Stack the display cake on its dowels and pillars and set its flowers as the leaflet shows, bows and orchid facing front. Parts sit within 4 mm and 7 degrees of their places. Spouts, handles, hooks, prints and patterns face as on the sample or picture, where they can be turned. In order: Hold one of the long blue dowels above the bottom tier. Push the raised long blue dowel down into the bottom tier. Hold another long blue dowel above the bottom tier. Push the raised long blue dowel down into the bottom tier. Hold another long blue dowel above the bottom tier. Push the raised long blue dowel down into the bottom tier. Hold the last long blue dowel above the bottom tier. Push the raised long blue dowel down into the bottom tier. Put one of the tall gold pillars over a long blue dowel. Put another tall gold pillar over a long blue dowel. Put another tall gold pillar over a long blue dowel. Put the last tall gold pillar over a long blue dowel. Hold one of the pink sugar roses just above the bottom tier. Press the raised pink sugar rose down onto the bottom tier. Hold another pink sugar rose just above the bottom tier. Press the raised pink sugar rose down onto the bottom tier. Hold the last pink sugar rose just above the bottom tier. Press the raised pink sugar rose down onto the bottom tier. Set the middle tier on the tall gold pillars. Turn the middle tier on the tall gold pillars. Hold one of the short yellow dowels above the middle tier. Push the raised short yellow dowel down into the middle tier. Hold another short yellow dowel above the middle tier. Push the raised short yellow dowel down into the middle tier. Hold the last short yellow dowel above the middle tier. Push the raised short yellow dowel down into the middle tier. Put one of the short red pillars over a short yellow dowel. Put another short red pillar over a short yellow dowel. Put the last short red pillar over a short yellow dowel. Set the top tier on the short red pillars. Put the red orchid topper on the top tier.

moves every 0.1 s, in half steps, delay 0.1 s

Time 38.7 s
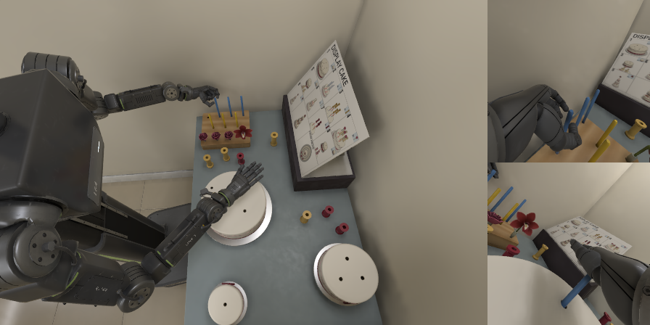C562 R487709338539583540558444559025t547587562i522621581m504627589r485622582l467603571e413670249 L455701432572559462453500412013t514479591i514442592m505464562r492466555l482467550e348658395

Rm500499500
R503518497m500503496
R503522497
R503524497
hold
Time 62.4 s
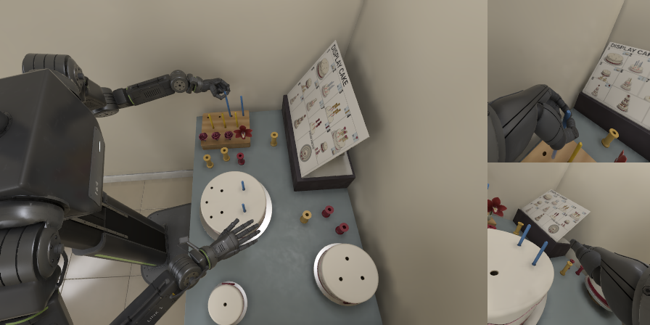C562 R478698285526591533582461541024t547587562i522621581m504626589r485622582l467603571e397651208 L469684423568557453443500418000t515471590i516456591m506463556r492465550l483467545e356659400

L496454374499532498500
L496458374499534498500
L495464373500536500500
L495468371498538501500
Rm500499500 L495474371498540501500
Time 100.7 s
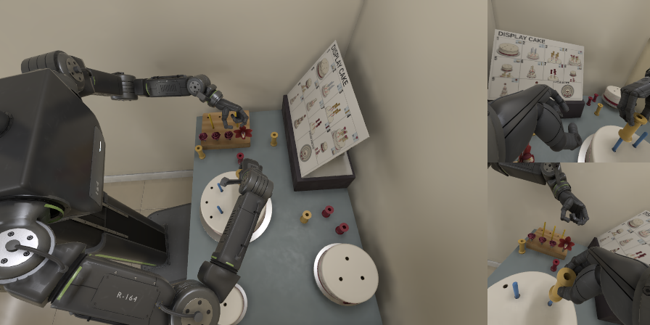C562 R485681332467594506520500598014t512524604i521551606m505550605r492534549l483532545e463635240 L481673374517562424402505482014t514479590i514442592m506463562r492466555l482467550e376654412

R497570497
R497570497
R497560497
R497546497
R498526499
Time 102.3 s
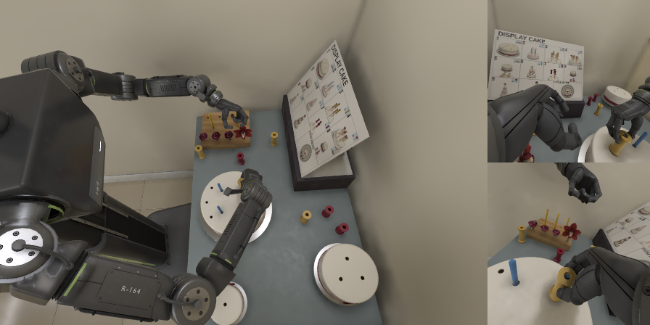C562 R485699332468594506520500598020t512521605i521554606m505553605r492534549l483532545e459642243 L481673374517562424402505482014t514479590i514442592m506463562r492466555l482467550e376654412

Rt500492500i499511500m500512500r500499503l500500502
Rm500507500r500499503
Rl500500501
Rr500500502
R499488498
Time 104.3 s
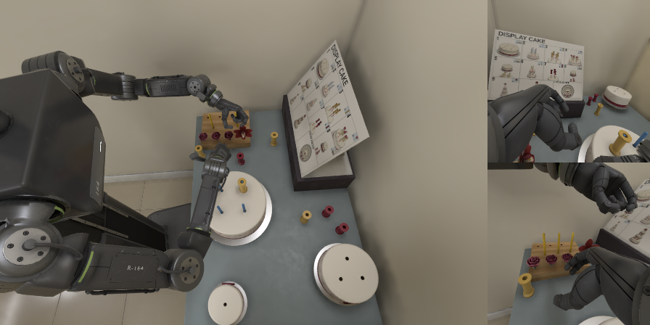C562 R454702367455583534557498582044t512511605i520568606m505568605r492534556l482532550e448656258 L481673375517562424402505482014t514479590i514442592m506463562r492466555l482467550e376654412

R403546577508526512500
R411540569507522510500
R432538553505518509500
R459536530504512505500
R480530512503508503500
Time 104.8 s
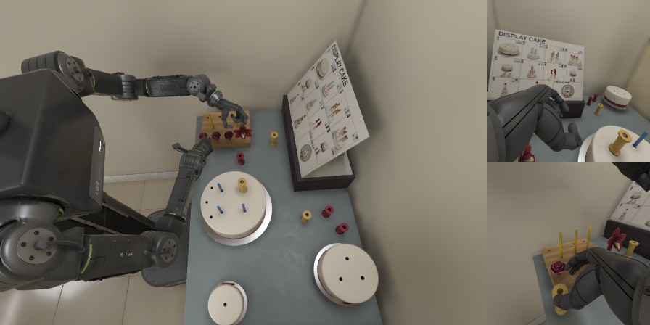C562 R435711382454576545570500571044t512511605i520568606m505568605r492534556l482532550e427667271 L481673375517562423402506482014t514479590i514442592m506463562r492466555l482467550e376654412

R494518500
hold
hold
R499500498
hold
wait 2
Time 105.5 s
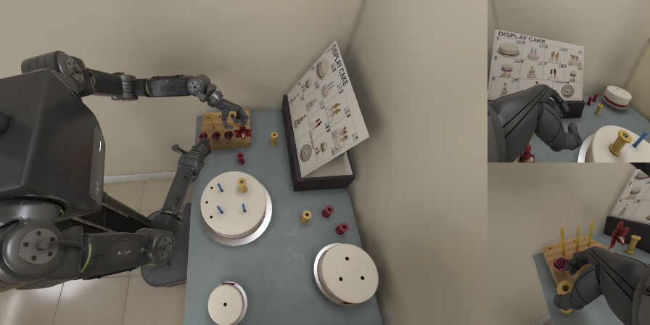C562 R434714383455576547572500569044t512511605i520568606m505568605r492534556l482532550e423667274 L481673375517562423402505482014t514479590i514442592m506463562r492466555l482467550e376654412

R501518498
R501536498
R501552498e516490518
R499552498e522488519
R499538498
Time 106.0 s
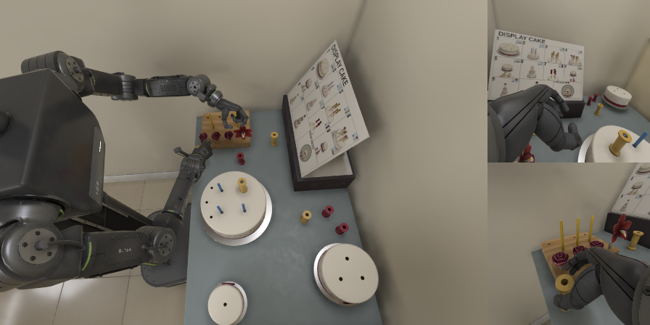C562 R434720383454575547572500569044t512511605i520568606m505568605r492534556l482532550e424667275 L481673375517562424402505482014t514479590i514442592m506463562r492466555l482467550e376654412

hold
hold
hold
hold
Rt500505500i500495500m500495500
hold
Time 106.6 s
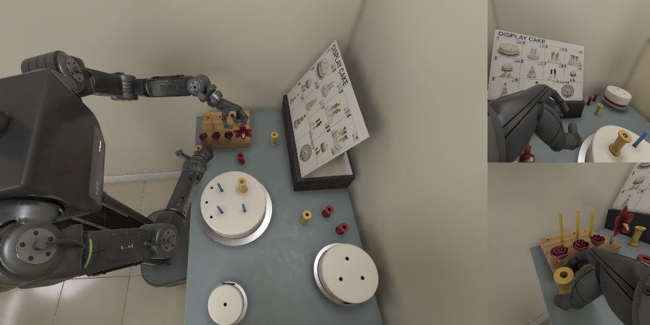C562 R434724383455576547572500569044t512511605i520567606m505567605r492534556l482532550e426666277 L481673375517562424402505482014t514479590i514442592m506463562r492466555l482467550e376654412

Rt500505500i500495500m500495500
Rt500505500i500494500m500495500
Rt500504500i500494500m500495500
Rt500504500i500494500m500495500
Rt500505500i500494500m500495500
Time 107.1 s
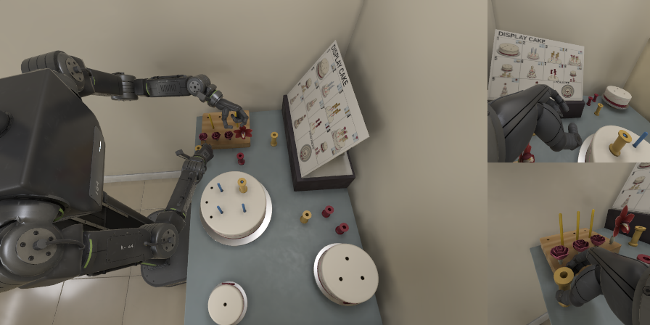C562 R434724383455576547572500569028t512518605i520558606m505559605r492534556l482532550e426666277 L481673375517562423402505482014t514479590i514442592m506463562r492466555l482467550e376654412

Rt500505500i500494500m500495500
Rt500505500i500494500m500495500
Rt500505500i500494500m500495500
Rt500500499i500499500m500495500
Rt501506498i499496498m500499499
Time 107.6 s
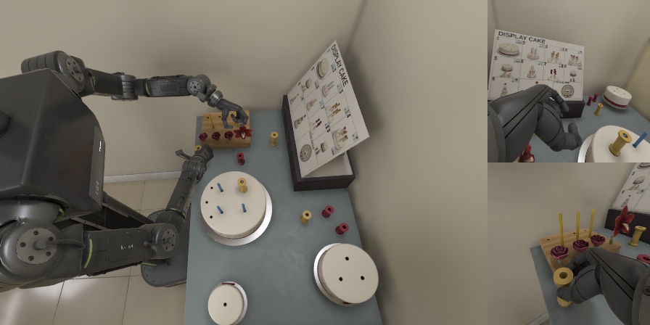C562 R434724383455576547572500569017t512522605i520552606m505552606r492534556l482532550e426666277 L481673375517562423402505482014t514479590i514442592m506463562r492466555l482467550e376654412

Rt501512497i499494498m500497498r500500498l500501499
Rt502518495i499492497m500495497l501500498
Ri499491497m500494497r500500497l501500498
Ri498491497l501500498
Rr500500498l501500498
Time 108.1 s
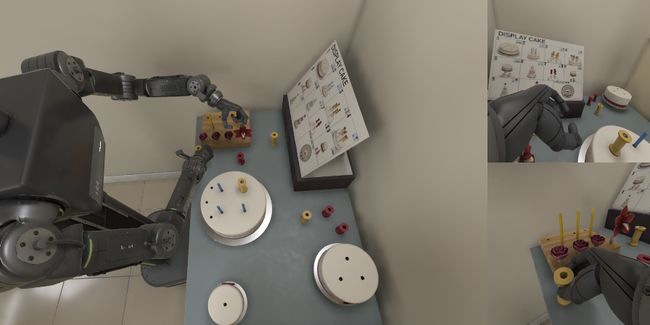C562 R434724383455576547572500569015t512524604i521551606m506551605r492534553l483533548e426666277 L481673375517562423402505482014t514479590i514442592m506463562r492466555l482467550e376654412

Rr500500498l500500498
Rr500500498l500500498
hold
Rr500500498l501499501
Rl501499501
hold
Rl501499501
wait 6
R498478499500502500500
R499454496500504500500
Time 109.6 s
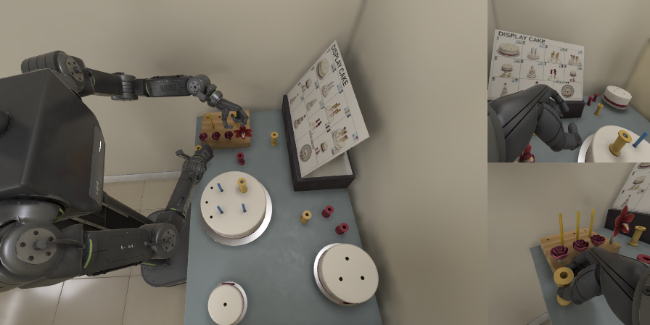C562 R434724383455576547572500569015t512524604i520551606m506551605r492534549l483531547e426666277 L481673375517562423402505482014t514479590i514442592m506463562r492466555l482467550e376654412

R506426486500510500500
R517410470500514500500
R530402450500520500500
R542400434502524499500
R549402424502528499500e487508431
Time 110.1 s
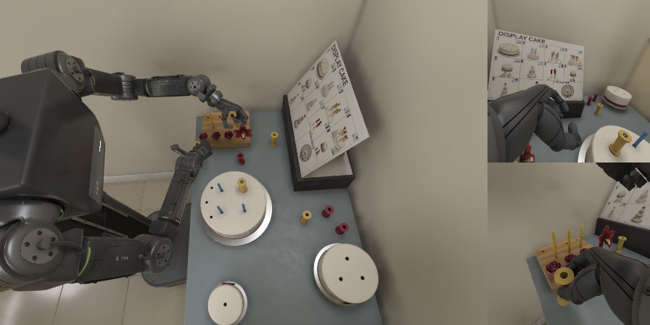C562 R438708378459576551578500562015t512524604i520551606m506551605r492534549l483531547e422668269 L481673375517562423402505482014t514479590i514442592m506463562r492466555l482467550e376654412

R554406418500532500500e488504435
R555410416500534500500
R557412413500536500500
R557418409500536500500
R560426404500536500500
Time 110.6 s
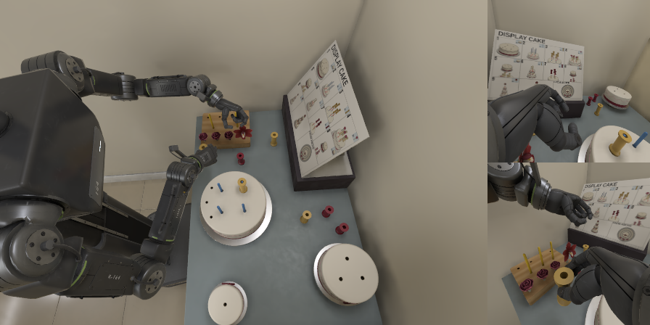C562 R450688361473576559591500542015t512524604i520551606m506551605r492534549l483531547e419670255 L481673375517562423402505482014t514479590i514442592m506463562r492466555l482467550e376654412

R561436400500538500500
R564446395500538500500
R565456392500538500500e492490442
R566468388500536500500
R568480387500534500500
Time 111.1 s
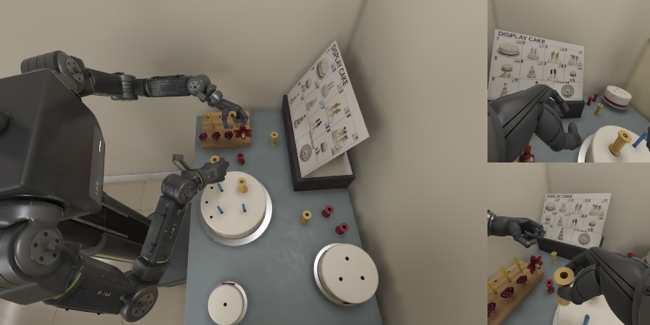C562 R465675340490576565599501515015t512524604i520551606m506551605r492534549l483531547e416669244 L481673375517562423402505482014t514479590i514442592m506463562r492466555l482467550e376654412

R567490385500530500500
R567498385499528498500
R566506388499526498500e493472431
R554516406499522498500e492476444
R541524430500516500500
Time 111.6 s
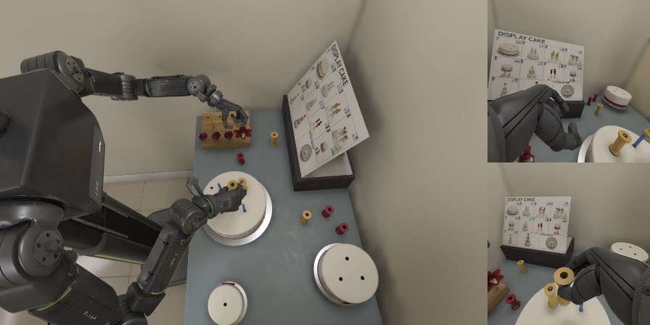C562 R480674316504576565600500494015t512524604i520551606m506551605r492534549l483531547e414664230 L481673374517562423402505482014t514479590i514442592m506463562r492466555l482467550e376654412

R522520460500510500500
hold
hold
hold
hold
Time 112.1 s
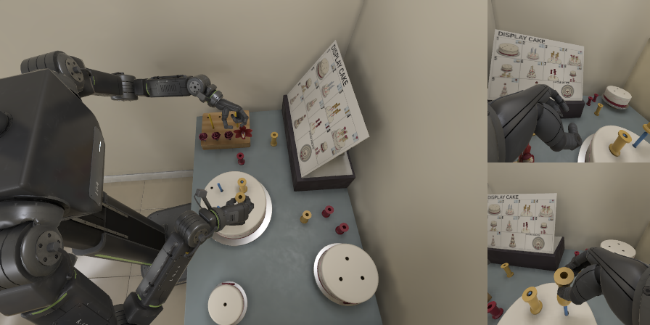C562 R485677309508576565599500488015t512524604i520551606m506551605r492534549l483531547e413662224 L481673374517562424402505482014t514479590i514442592m506463562r492466555l482467550e376654412

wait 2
R499508502496500501500
R499516504493500504500
R501526504
R500532500
R499546498
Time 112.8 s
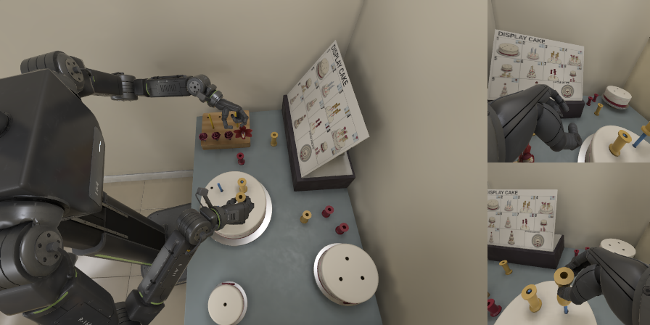C562 R485680310506578563599502488015t512524604i520551606m506551605r492534549l483531547e414662226 L481673374517562424402505482014t514479590i514442592m506463562r492466555l482467550e376654412

R498558499
R498568499
R498572499
R499564496
R499550496
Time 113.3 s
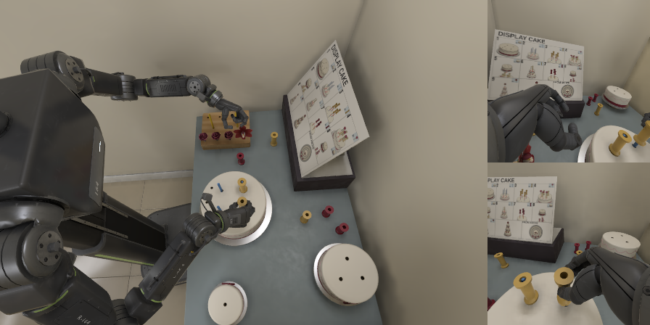C562 R485691310506578563599502488015t512524604i520551606m506551605r492534549l483531547e410664227 L481673374517562424402505482014t514479590i514442592m506463562r492466555l482467550e376654412

R499528496
hold
hold
hold
Rt501508498i499495499m500497499l499500500
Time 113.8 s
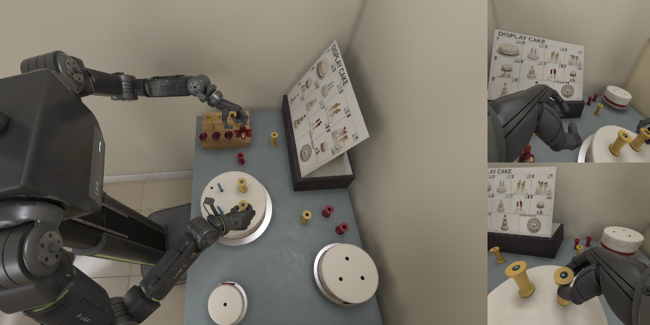C562 R485699309506578563599502488015t512524604i520551606m506551605r492534549l483531547e408664228 L481673374517562424402505482014t514479590i514442592m506463562r492466555l482467550e376654412

Rt499500500i500499500m500500501l500500501
Rt500499500i500501500m500501500l501500500
Rt500499500i500502500m500502500l501500500
Rt500498500i500502500
Rt500498500i500503500m500503500
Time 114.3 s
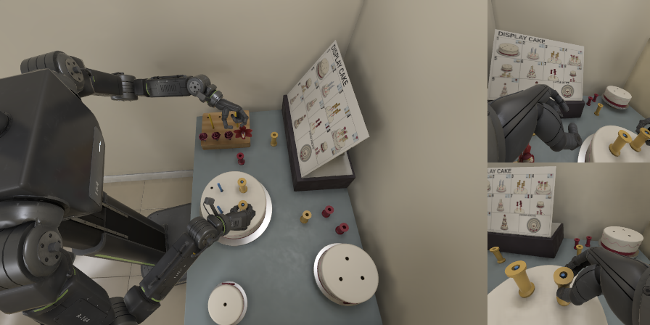C562 R485699309506578562599502488019t512521605i520553606m506553605r492534549l483531547e408664228 L481673374517562424402505482014t514479590i514442592m506463562r492466555l482467550e376654412

Rt500492500i500510500m500509500r500500502l500501501
Rt500489500i500514499m500513500r500500503l500501502
Rt500492500r500499503
Rr500500502l500501502
Rr499500502
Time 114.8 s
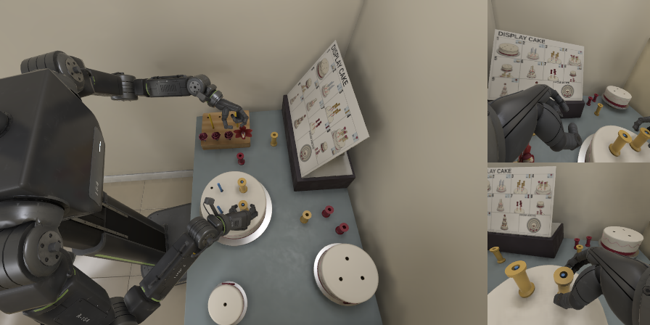C562 R485699309506578562599502488043t512511605i520567605m506566605r492533552l483532549e408664228 L481673374517562424402505482014t514479590i514442592m506463562r492466555l482467550e376654412

hold
R498488501r500500502
R498468501e512494490
R504446499
R512432499498504501500r500500501
R538438502496508501500
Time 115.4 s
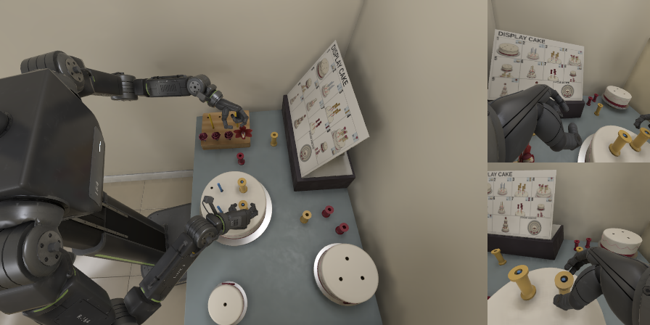C562 R485695310506578562599502488045t512511605i520568605m506567605r492533555l483533550e410664227 L481673374517562424402505482014t514479590i514442592m506463562r492466555l482467550e376654412

R575462508494512500500
R607492511494514500500
R624516513492518500500
R627534510492520502500e581500573
R626544504490522503500e577494574
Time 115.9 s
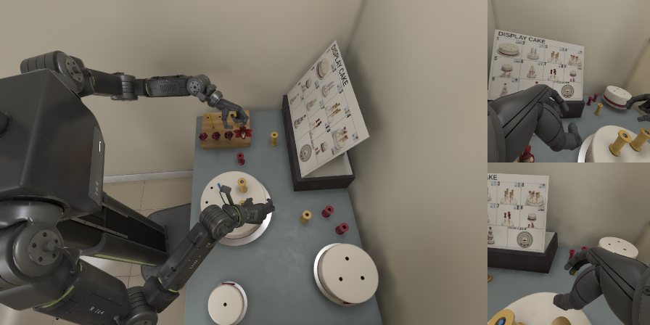C562 R502688311511580559598502480045t512511605i520568605m506567605r492533555l483533550e422665236 L481673374517562424402505482014t514479590i514442592m506463562r492466555l482467550e376654412

R621554495490524501500e573488573
R618560485490524501500
R612568479490522501500
R608574471490520501500
R590576472492516500500
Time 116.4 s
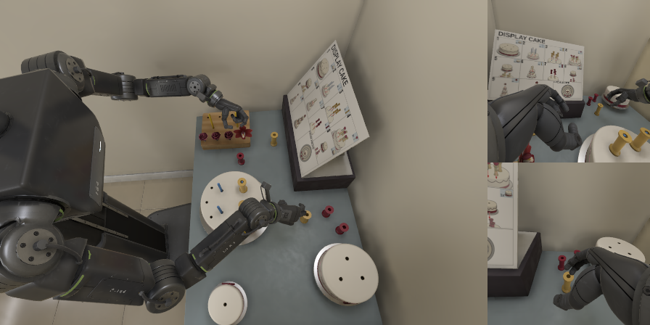C562 R529700310518584551593502464045t512511605i520568605m506567605r492533555l483533550e437662251 L481673374517562424402505482014t514479590i514442592m506463562r492466555l482467550e376654412

R562570478494514500500
R532554487
hold
R501512496498502499500
hold
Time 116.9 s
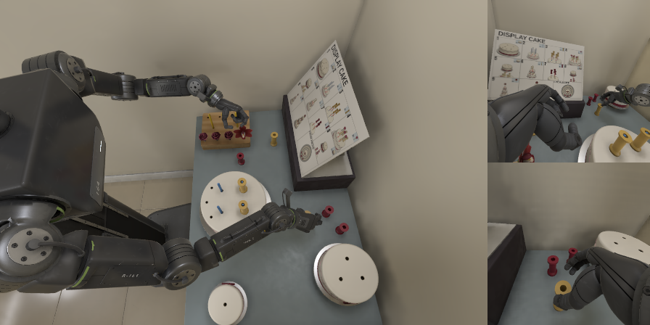C562 R542714307522586546590501456045t512511605i520568605m506567605r492533555l483533550e446657262 L481674375517562424402505482014t514479590i514442592m506463562r492466555l482467550e376654412

hold
hold
hold
hold
R498518499
R499538498
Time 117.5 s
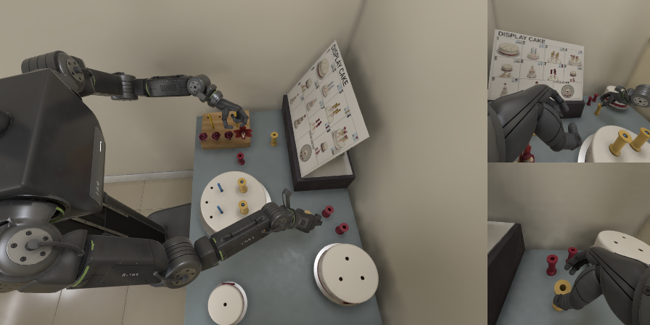C562 R542714307522587545590500456045t512511605i520568605m506567605r492533555l483533550e447657263 L481673375517562424402505482014t514479590i514442592m506463562r492466555l482467550e376654412

R499552498
R499552498
R496536499
hold
hold
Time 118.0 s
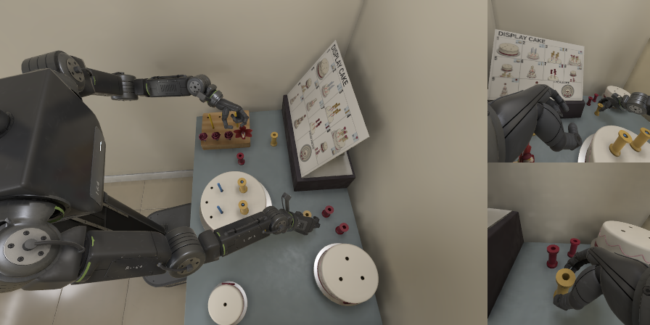C562 R542724307522587545590500456045t512511605i520568605m506567605r492533555l483533550e449654268 L481674375517562424402505482014t514479590i514442592m506463562r492466555l482467550e376654412

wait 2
Rt500503500i499497500m499497500
Rt500505500i499495500m499495500
Rt500505500m500495500
Rt500505500i500495500m500495500
Rt500504500i500496500m500495500
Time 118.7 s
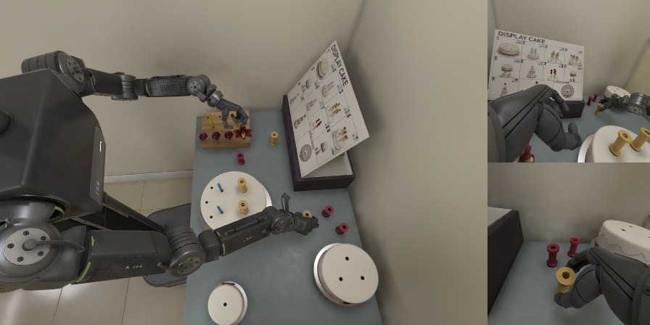C562 R542724307522587545590500456036t512515605i520564605m505563605r492533555l483533550e449654269 L481673375517562424402505482014t514479590i514442592m506463562r492466555l482467550e376654412

Rt500504500i500496500m500495500
Rt500504500i500496500m500495500
Rt500505500i500496500m500495500
Rt500505500i500496500m500495500
Rt500505500i500496500m500495500
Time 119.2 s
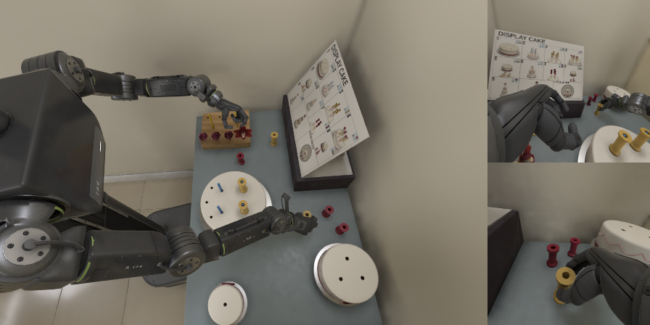C562 R542724307522587545590500456025t512520605i520558605m505556605r492533555l483533550e449654269 L481673375517562424402505482014t514479590i514442592m506463562r492466555l482467550e376654412

Rt500505500i500496500m500495500
Rt500500499i500496500m500500499
Ri500495500m500501499
Rt500507499i500499500m500497499
Rt501514497i499498499m500494499r500501498l500500499
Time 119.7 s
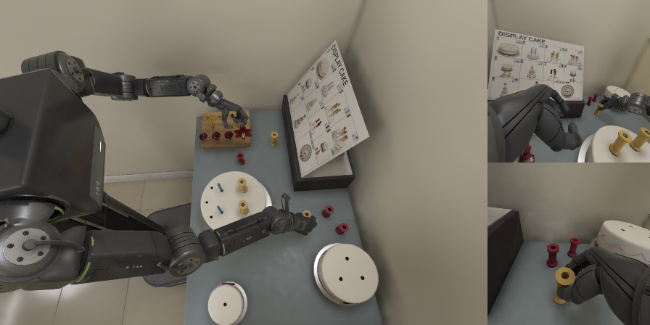C562 R542724307522587545590500456018t512522605i520553606m505553605r492533555l483533550e449654269 L481673375517562424402505482014t514479590i514442592m506463562r492466555l482467550e376654412

Rt502515496i499497498m500493498r500500497l500500498
Rt502512497i499495498
Rt501511497r500500498l501500498
Rr500500498l501500498
Rr500500498
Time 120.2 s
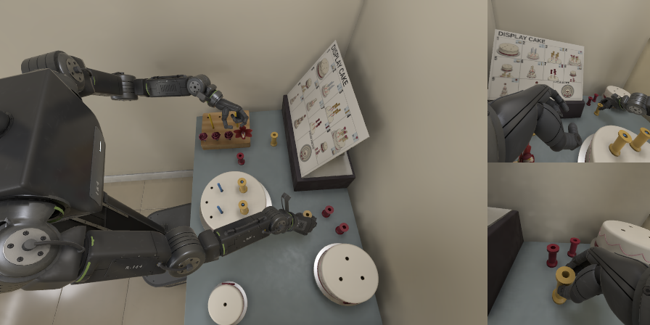C562 R542724307522587545590500456015t513525604i520554605m506552606r492534552l483533547e449654269 L481673374517562424402505482014t514479590i514442592m506463562r492466555l482467550e376654412

Rr500500498l500500498
hold
Rr500500498l501499501
Rl501499501
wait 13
R498478499500498500500
R492456500500496500500
R470426511500488500500e467528436
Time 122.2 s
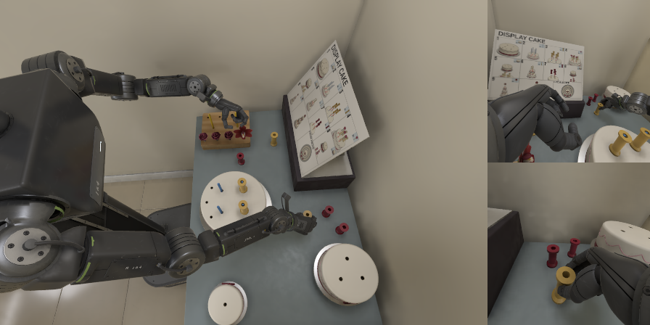C562 R542722307522587545590500456015t513525604i520554605m506552606r492533549l483532546e449654268 L481674375517562423402505482014t514479590i514442592m506463562r492466555l482467550e376654412

R445408520502480499500
R423400530502472499500
R410400534502466499500
R405404537500462500500
R405406539501460502500
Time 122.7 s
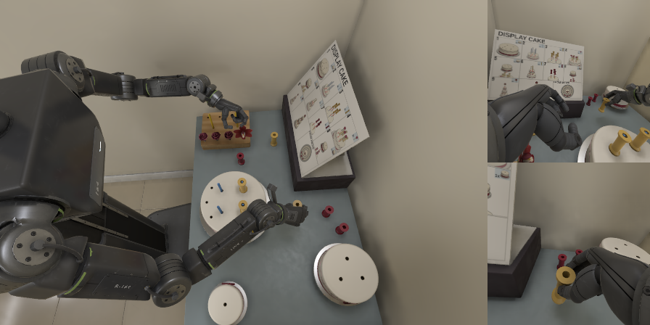C562 R529703312515587548596499471015t513525604i520554605m506552606r492533549l483532546e440661253 L481673374517562423402505482014t514479590i514442592m506463562r492466555l482467550e376654412

R405408539501458502500
R402412536501456502500e496486443
R397414533500454500500e500482442
R394418528500454500500
R387426520501454502500
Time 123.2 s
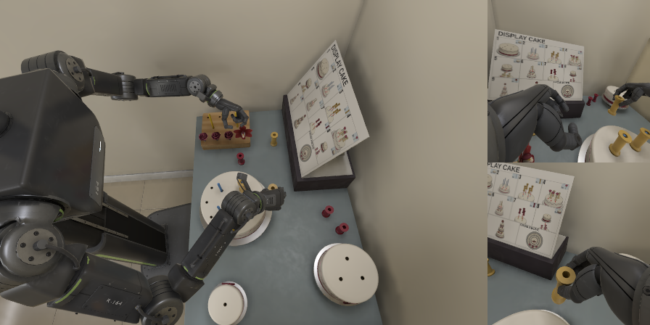C562 R510686319501587549600500499015t513525604i520554605m506552606r492533549l483532546e437660240 L481673374517562423402505482014t514479590i514442592m506463562r492466555l482467550e376654412

R382436509501456502500
R376454489501458502500
R373474471502460501500
R377496454502464501500
R382512444501468502500
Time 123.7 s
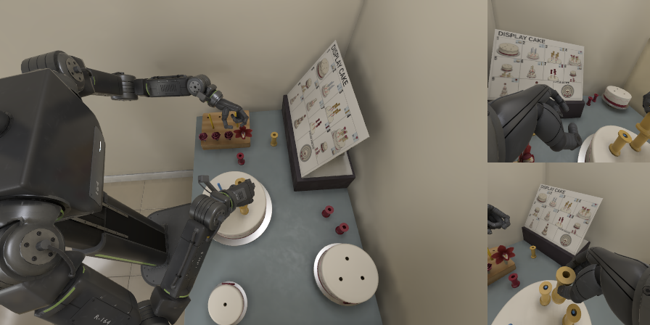C562 R482674318485587547595499532015t513525604i520554605m506552606r492533549l483532546e433656227 L481673375517562423402505482014t514479590i514442592m506463562r492466555l482467550e376654412

R401520445501474502500
R425520455501480502500
R454512471
R480506487500494500500
R493500496
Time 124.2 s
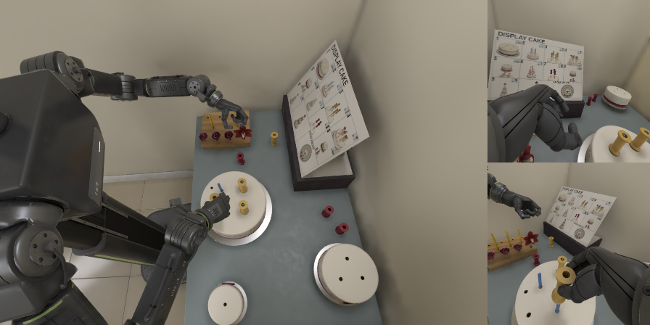C562 R464677309477587544589500546015t513525604i520554605m506552606r492533549l483532546e423649210 L481673374517562424402505482014t514479590i514442592m506463562r492466555l482467550e376654412

hold
hold
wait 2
R498508499496500495500
R496516499493500491500
R496524499493500491500
